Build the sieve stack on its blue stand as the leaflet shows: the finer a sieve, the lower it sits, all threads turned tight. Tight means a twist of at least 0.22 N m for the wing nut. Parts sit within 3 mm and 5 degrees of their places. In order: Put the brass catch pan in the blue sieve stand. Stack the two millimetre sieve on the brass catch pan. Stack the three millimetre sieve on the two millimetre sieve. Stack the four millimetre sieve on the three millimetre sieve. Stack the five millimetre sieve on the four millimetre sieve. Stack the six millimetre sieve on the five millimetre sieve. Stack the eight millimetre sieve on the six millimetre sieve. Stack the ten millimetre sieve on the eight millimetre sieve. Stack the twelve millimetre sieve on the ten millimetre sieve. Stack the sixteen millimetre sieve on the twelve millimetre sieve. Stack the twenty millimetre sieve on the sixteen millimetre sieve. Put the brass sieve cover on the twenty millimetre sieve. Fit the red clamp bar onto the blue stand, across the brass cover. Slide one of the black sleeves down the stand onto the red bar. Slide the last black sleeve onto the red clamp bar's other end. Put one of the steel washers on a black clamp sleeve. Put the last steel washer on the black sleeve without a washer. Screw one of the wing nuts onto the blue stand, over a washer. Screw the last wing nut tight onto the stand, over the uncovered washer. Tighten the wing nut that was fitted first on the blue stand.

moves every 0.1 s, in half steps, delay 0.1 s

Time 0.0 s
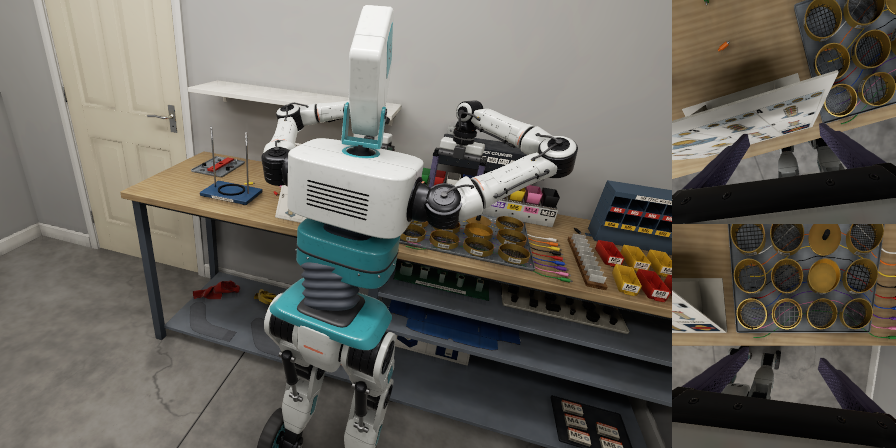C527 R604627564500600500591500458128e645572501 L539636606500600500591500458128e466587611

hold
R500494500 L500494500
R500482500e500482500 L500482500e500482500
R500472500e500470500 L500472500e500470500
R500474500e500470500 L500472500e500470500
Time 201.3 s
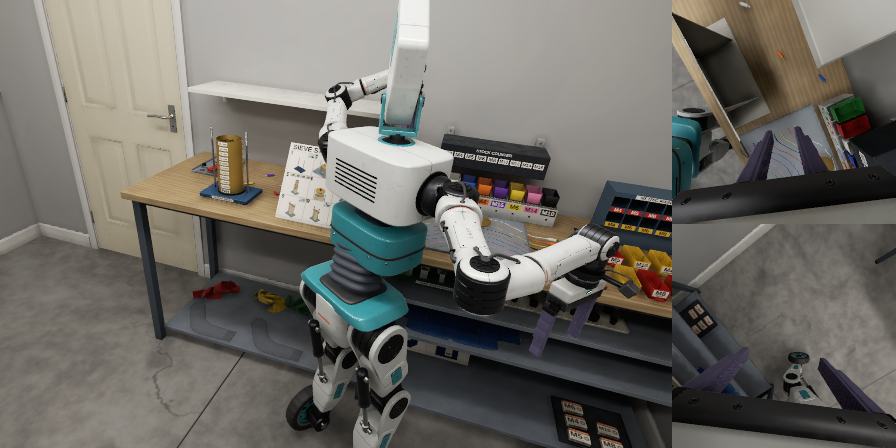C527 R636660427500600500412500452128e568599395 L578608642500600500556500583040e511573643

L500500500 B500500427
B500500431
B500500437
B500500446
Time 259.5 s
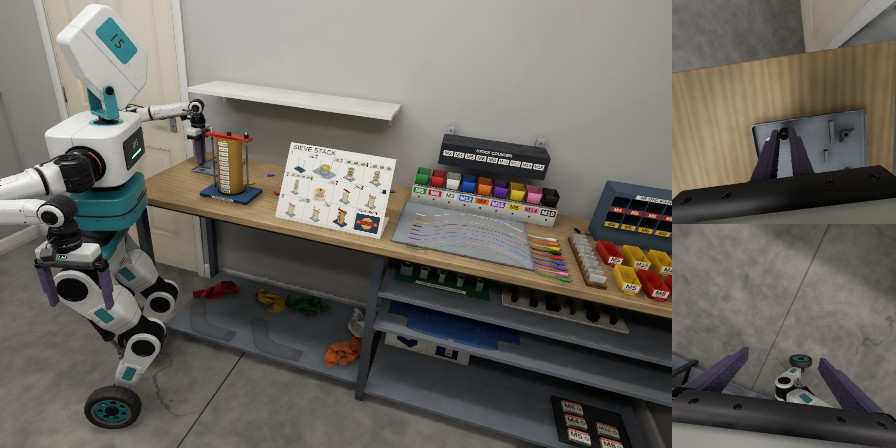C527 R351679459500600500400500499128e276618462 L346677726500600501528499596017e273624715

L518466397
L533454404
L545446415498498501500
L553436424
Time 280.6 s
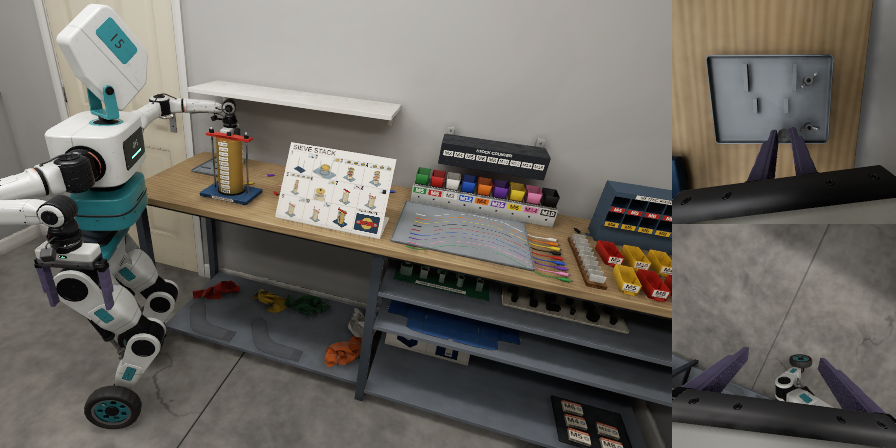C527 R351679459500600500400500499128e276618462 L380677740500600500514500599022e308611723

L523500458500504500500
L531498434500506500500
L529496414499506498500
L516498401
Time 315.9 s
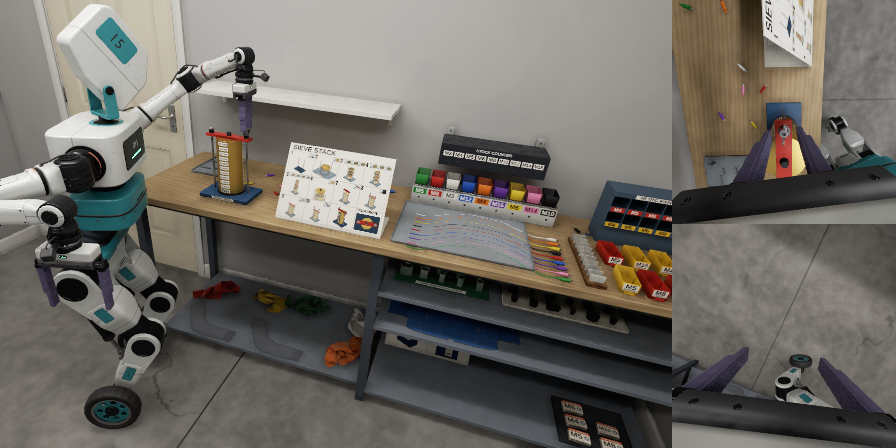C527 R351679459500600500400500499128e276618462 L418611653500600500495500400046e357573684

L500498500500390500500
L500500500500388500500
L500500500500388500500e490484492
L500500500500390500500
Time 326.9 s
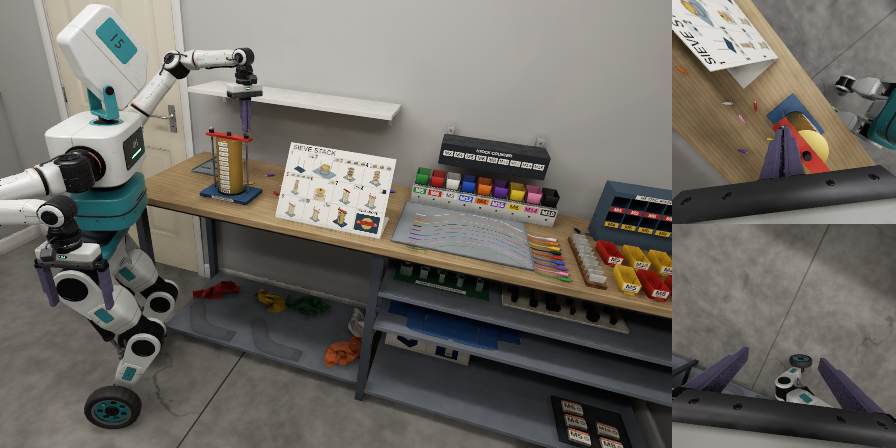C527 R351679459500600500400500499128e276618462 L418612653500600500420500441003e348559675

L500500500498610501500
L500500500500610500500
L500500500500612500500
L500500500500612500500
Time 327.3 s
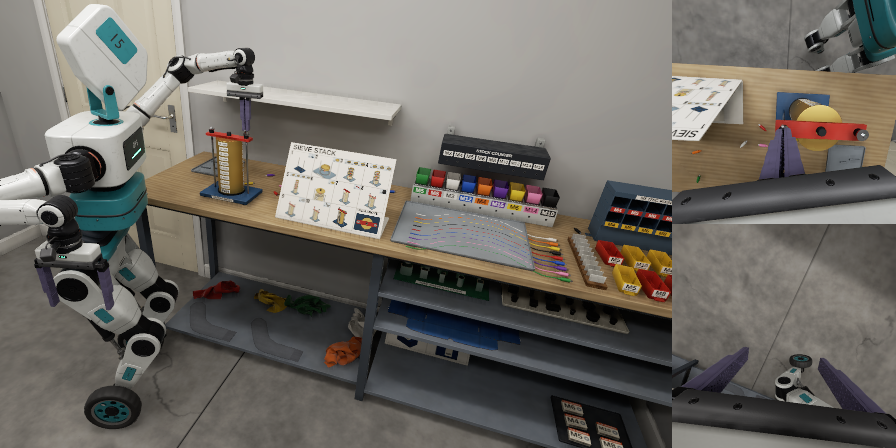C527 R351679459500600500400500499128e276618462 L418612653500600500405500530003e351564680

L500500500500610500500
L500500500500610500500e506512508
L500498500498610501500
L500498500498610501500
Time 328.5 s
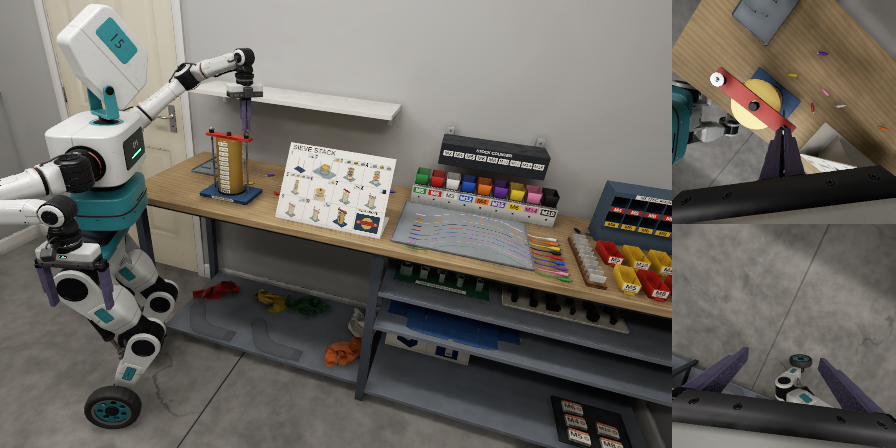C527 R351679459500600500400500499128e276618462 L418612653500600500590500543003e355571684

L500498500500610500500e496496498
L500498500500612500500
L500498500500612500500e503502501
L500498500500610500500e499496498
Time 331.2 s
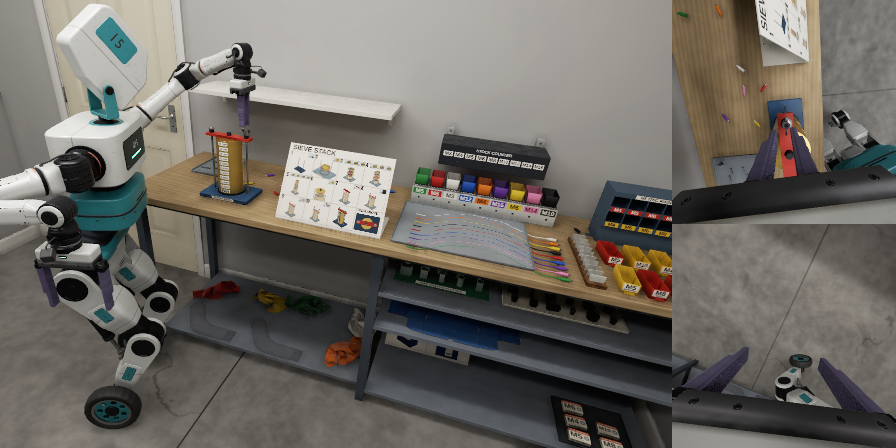C527 R351679459500600500400500499128e276618462 L415607657500600500479500402024e353571686

L431498581500464500500e429508566
L427508582500464500500e417504562
L427528575500462500500e417516560
L431550562499462503500
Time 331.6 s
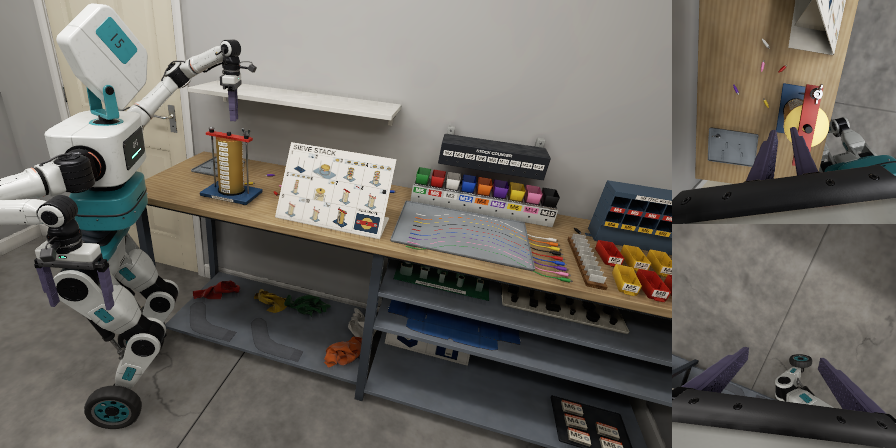C527 R351679459500600500400500499128e276618462 L398608676501600500508500400024e333574704

L438572548499464503500
L443584537501464502500
L449592529501466502500
L457598521500468500500e449562536
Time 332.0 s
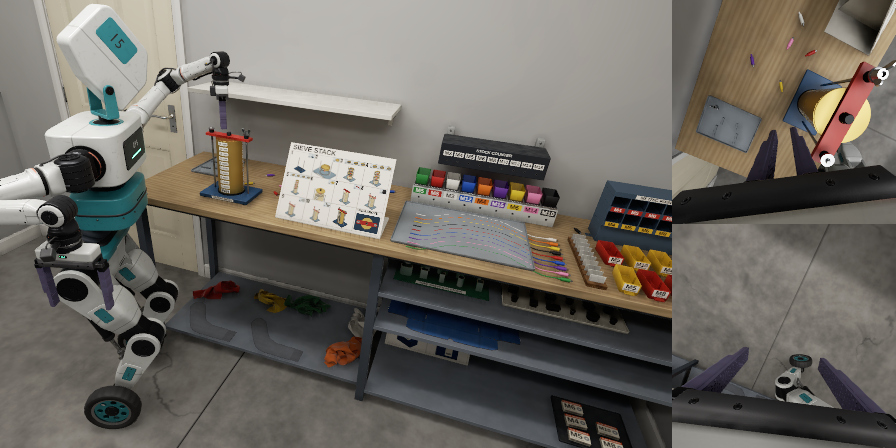C527 R351679459500600500400500499128e276618462 L386622685500600500533500405024e323583713

L461602516498470501500
L461602514498470501500
L462602515501468502500
L466600518501466502500
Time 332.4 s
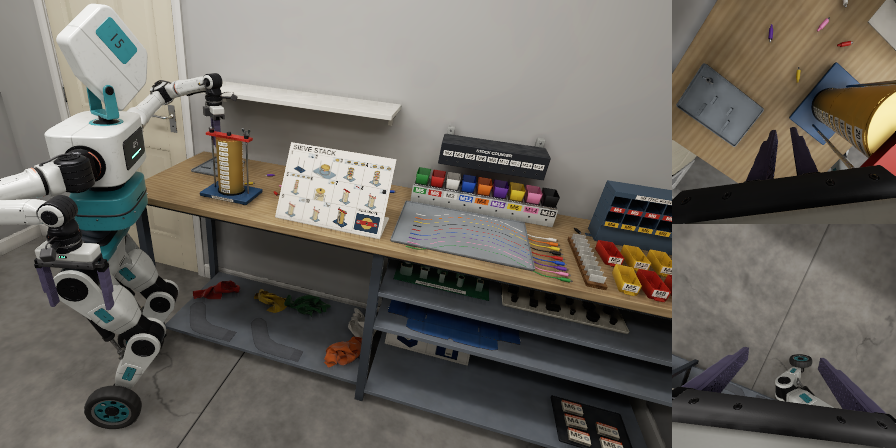C527 R351679459500600500400500499128e276618462 L377644689500600500554500416024e312598720

L469598523500464500500
L472596530500464500500
L482582541500464500500
L494562557500466500500
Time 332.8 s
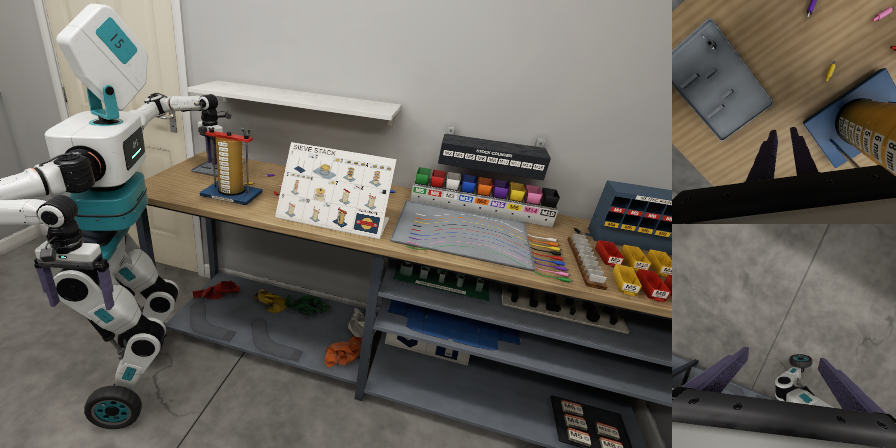C527 R351679459500600500400500499128e276618462 L370668695500600500577500436024e300614723

L509540575500468500500
L518524593500472500500
L521514601502476499500
L523508600502478499500
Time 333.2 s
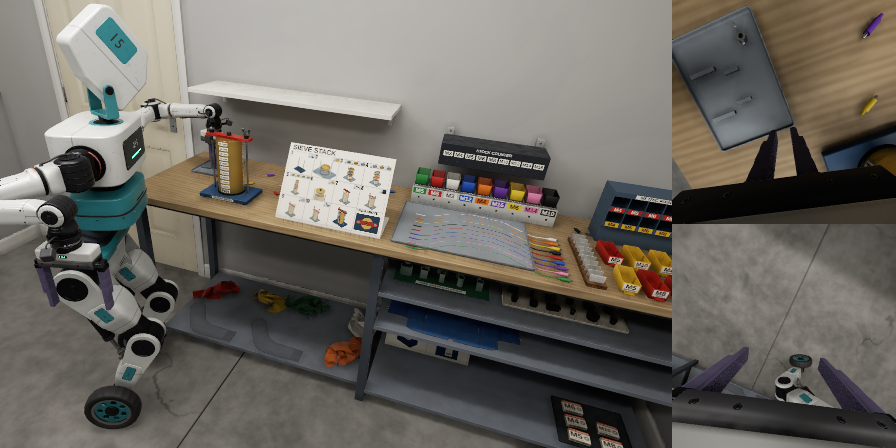C527 R351679459500600500400500499128e276618462 L371676710500600499589500453024e298617722

L525502599502478499500
L526500598502480499500
L528498597502484499500
L527498595503484501500
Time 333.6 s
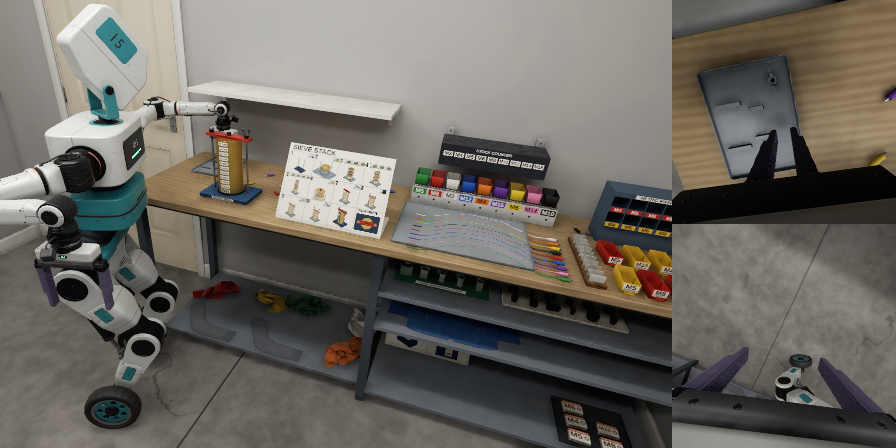C527 R351679459500600500400500499128e276618462 L376678731500600499595500469024e302614723

L524496587502486499500
L521496572502490499500
L515496548502494499500
L509498521
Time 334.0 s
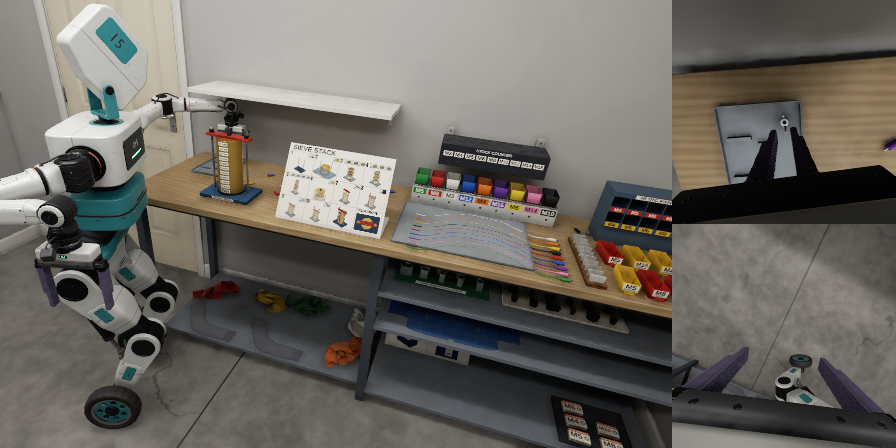C527 R351679459500600500400500499128e276618462 L381677750500600499598500479024e311609722

hold
hold
hold
hold
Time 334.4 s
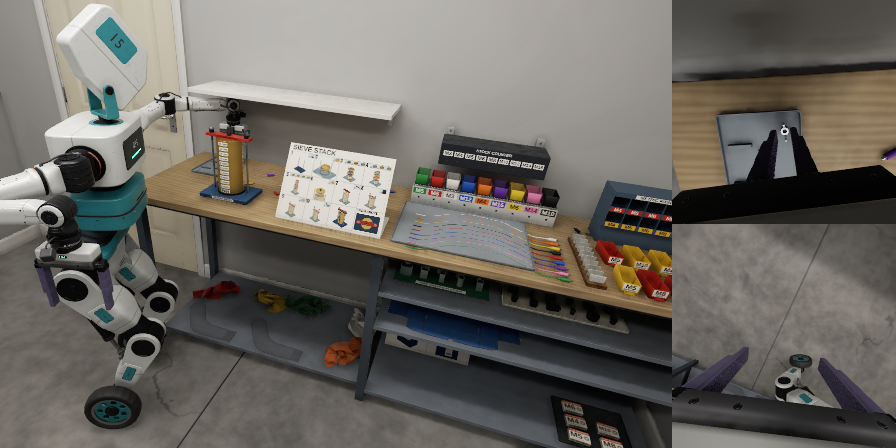C527 R351679459500600500400500499128e276618462 L382677753500600500598500480024e313609722

L502508499
L501518497
L501518497
L500514500
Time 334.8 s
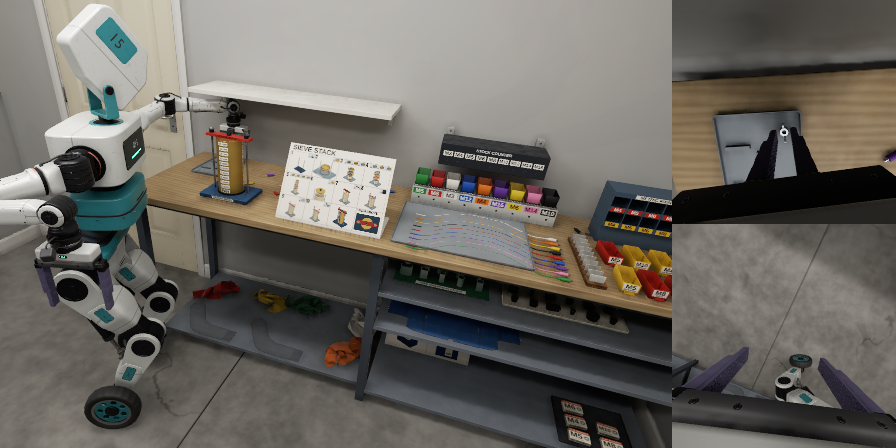C527 R351679459500600500400500499128e276618462 L382680752500600500598500480024e313609722

hold
hold
hold
L500500500500500500476
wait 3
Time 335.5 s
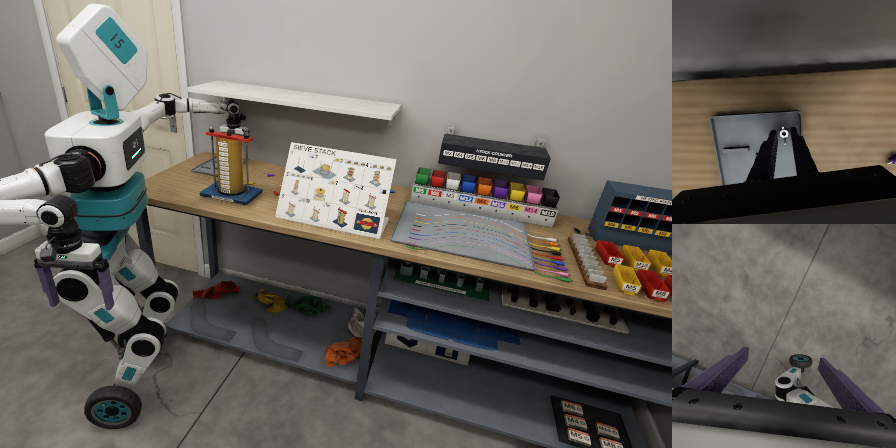C527 R351679459500600500400500499128e276618462 L382681753500600500598500480024e314609722

hold
hold
L500492500
L500480500
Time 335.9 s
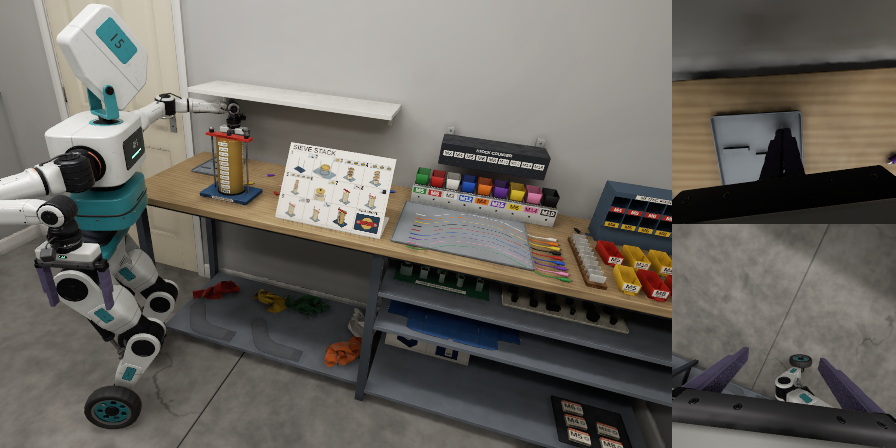C527 R351679459500600500400500499128e276618462 L382681753500600500598500480003e314609722

L502478499
L500488500
hold
hold
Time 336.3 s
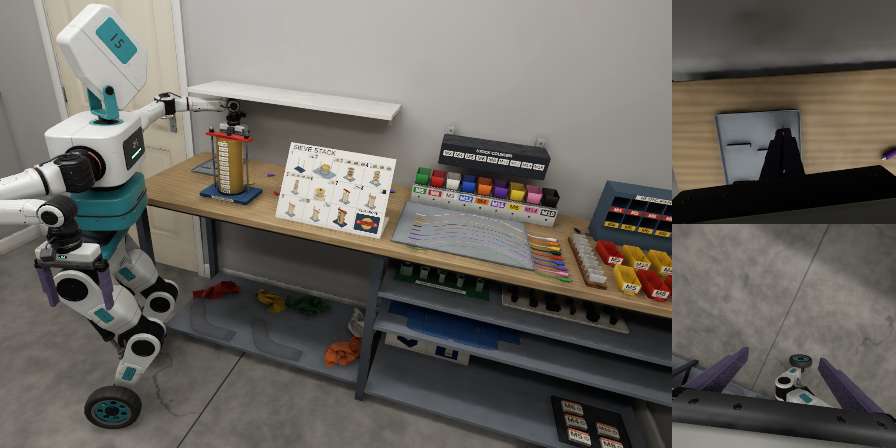C527 R351679459500600500400500499128e276618462 L382677752500600500598500480003e313609722

hold
L486498476500490500500
L470496451500480500500
L455494429500470500500
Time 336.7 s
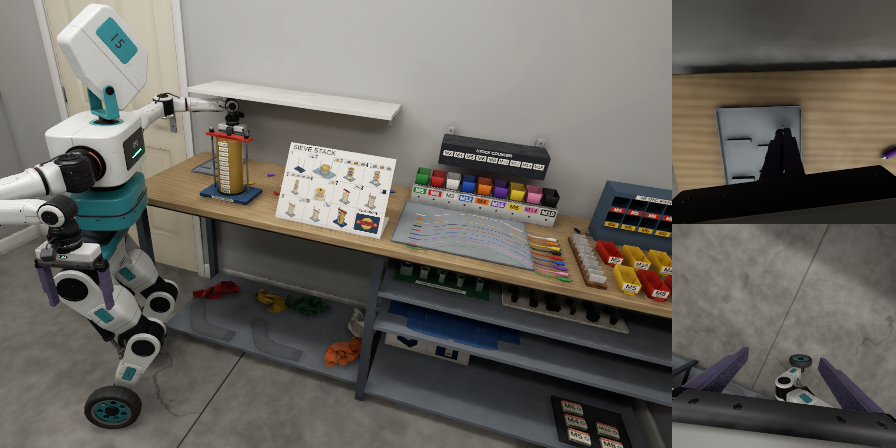C527 R351679459500600500400500499128e276618462 L380677749500600500599500485003e311610722

L447494413498462501500
L444492405498456501500
L443492403498452501500
L443490403498448501500
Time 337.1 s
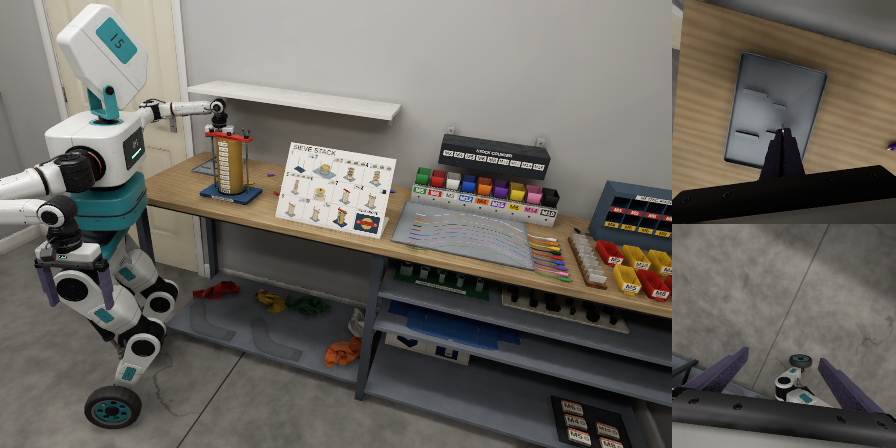C527 R351679459500600500400500499128e276618462 L369676731501600501599499515003e296618722

L445486402497444502500
L448482403497440502500e467528490
L453480404497436502500e478526493
L460474407498434501500
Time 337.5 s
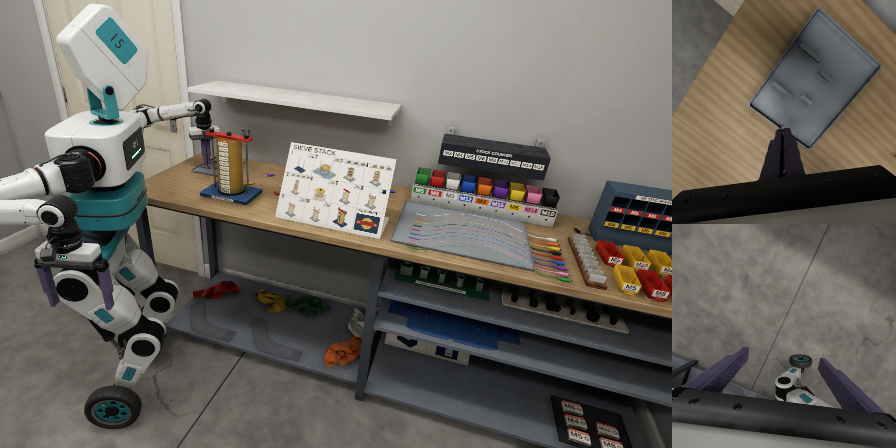C527 R351679459500600500400500499128e276618462 L357672710501600501584499555003e286625720

L469464413498434501500
L485456431497434502500
L505452453497432502500
L526446478497432502500
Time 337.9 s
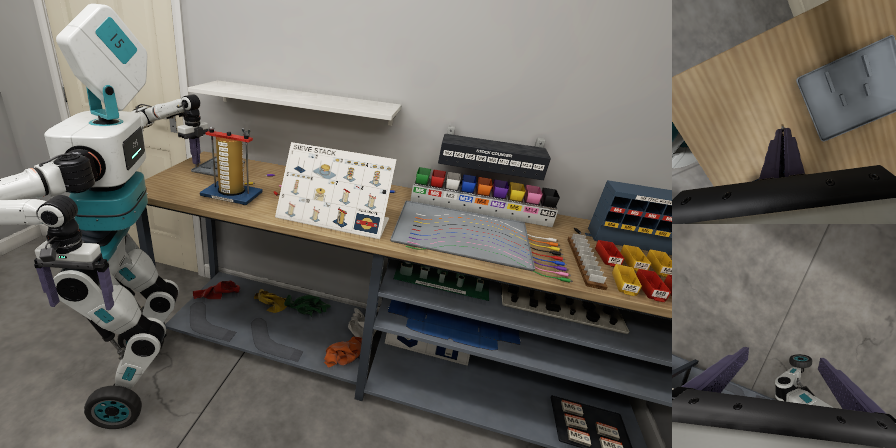C527 R351679459500600500400500499128e276618462 L353664693500600501547499588003e287624720

L541442497497432499500
L545438504500432500500
L545436504500432500500
L543434500500432500500
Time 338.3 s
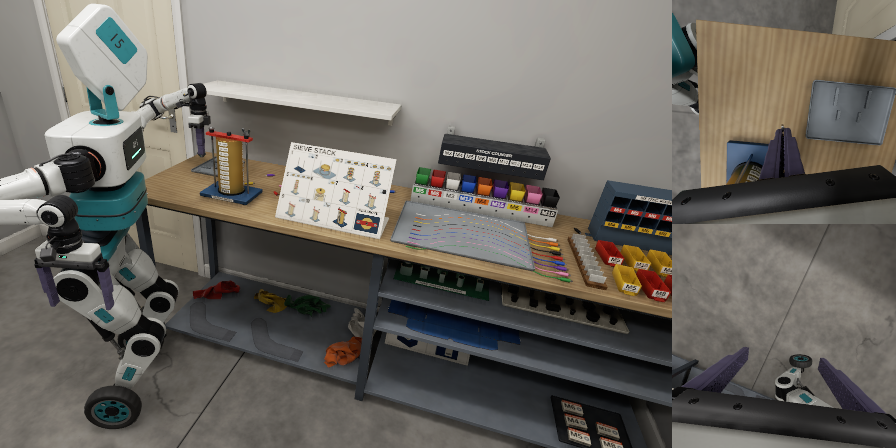C527 R351679459500600500400500499128e276618462 L361651692499600500498500600003e298615722

L537432497502430499500
L532430493502432499500e538442492
L528428488500432500500e530432487
L525426483500432500500e525430483
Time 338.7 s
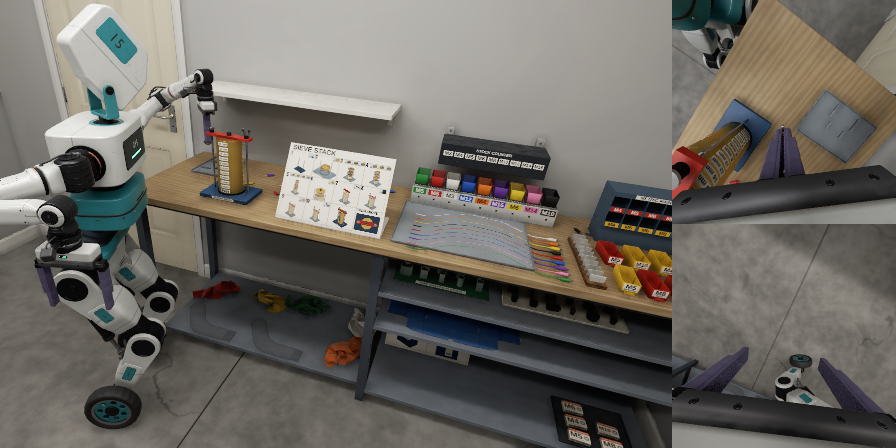C527 R351679459500600500400500499128e276618462 L369636691500600500449500586003e308604722

L520428480500432500500e522430478
L518428476502432499500e515430476
L516430473500432500500e517432472
L515440468500432500500e519440471
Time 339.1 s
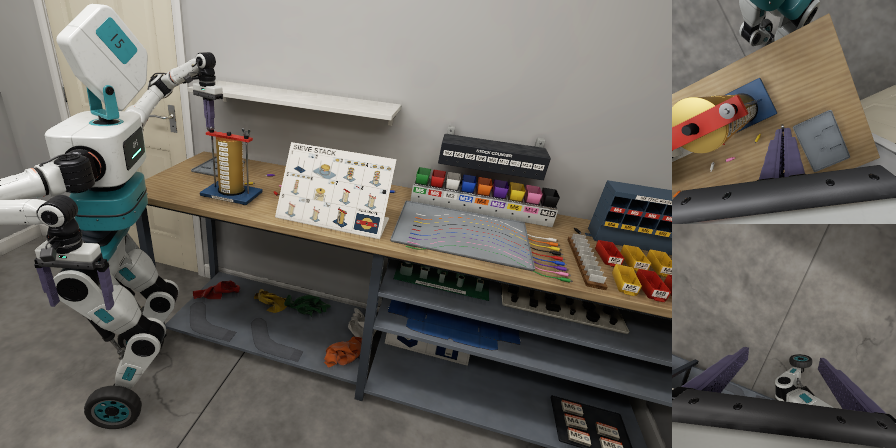C527 R351679459500600500400500499128e276618462 L373620686500600500413500549003e313588717

L516450463500432500500e519448471
L516460458500432500500e516452470
L515468454500432500500
L518480447500432500500
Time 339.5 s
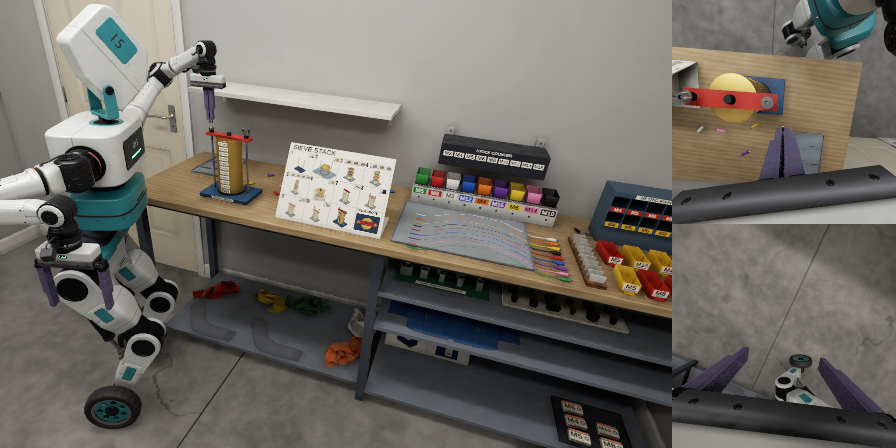C527 R351679459500600500400500499128e276618462 L377608677500600500400500494003e318574709

L517492443500432500500
L516504444499440498500
L512510453499452498500
L508506473500472500500
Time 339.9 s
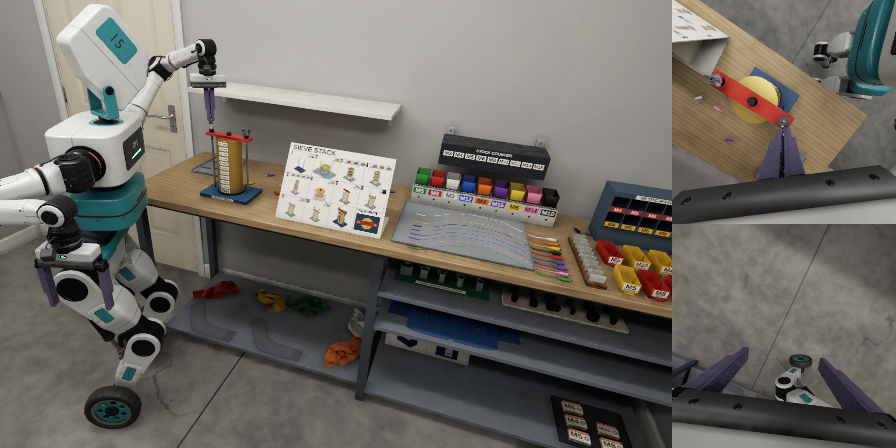C527 R351679459500600500400500499128e276618462 L380608666500600500411500455003e320568704

L503502491498490501500
hold
hold
L498504501500492500500
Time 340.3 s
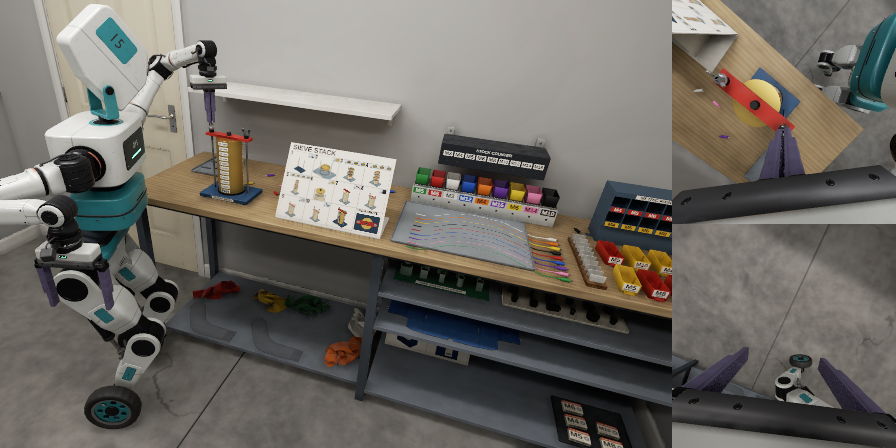C527 R351679459500600500400500499128e276618462 L381609664500600499415499447003e321566702

L498508501502486499500
L500510500502486499500
L500508500500496500500
L500504500500540500500e502504503
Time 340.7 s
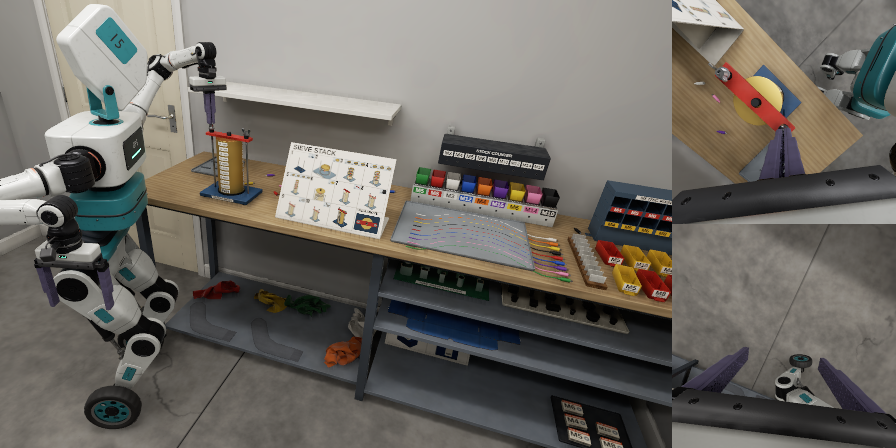C527 R351679459500600500400500499128e276618462 L381610664500600500420500440003e321566703

L500502500500586500500
L500502500498606501500
L500502500498610501500
L500502500500612500500e514518510
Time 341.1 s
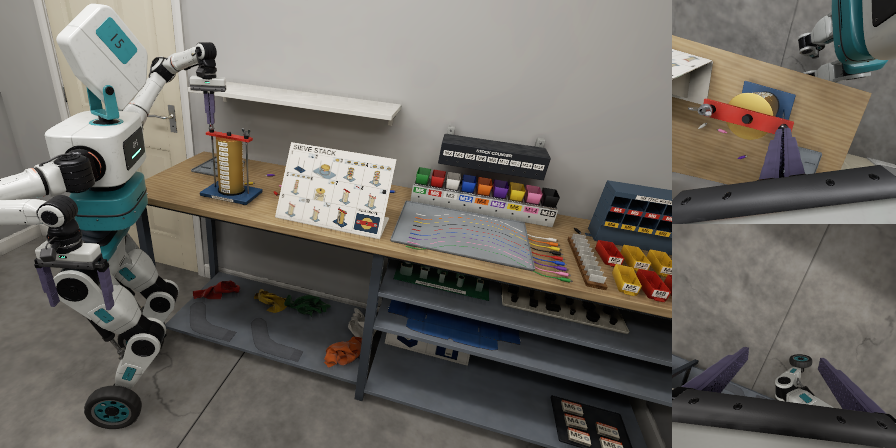C527 R351679459500600500400500499128e276618462 L381610664500600500400500497003e323569704

L500502500500612500500
L500502500498612501500
L500502500498612501500e514518507
L499502498500612500500
